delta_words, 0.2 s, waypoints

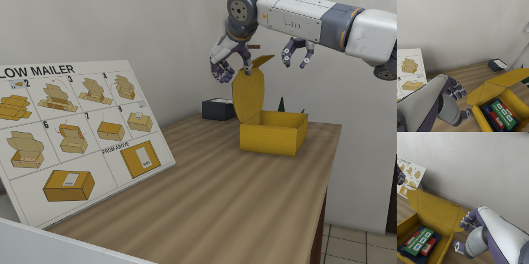R 329 54 1206, -28 91 -31, -92 -17 34, 32, tips 15 23 124, 21 70 126, 4 71 125, -12 71 122, -27 73 109. L 102 61 902, 41 75 51, 83 -8 -55, 32, tips 15 -23 125, 21 -70 126, 4 -70 125, -12 -71 122, -27 -74 109. Base. Camera 1079, 0 24 97, 100 0 0

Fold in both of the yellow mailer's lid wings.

R left 13 down 1 away 34 tipnear 8 ccw 4 tipright 1 close 1t500500500i500500500m500500500r500500499l500500500 L down 2 away 5 tipaway 1 tipleft 2 close 1t500499500i500501500m500500500r500499500l500499500
